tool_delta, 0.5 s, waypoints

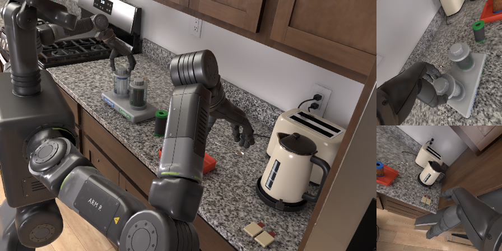R 120 430 658, 0 100 0, 86 0 51, 96, tips 15 -12 123, 21 106 124, 4 106 125, -13 107 122, -28 104 102. L -233 616 1482, -1 100 0, -100 -1 -6, 54, tips 15 -13 124, 21 -82 125, 4 -82 125, -13 -80 122, -28 -81 109. Base. Camera 1702, 6 51 86, 99 -11 0

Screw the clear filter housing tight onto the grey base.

R500499500500500500500 L501498499500500395497t500499501i500502500m500503500r500499500l500499500 B500500500
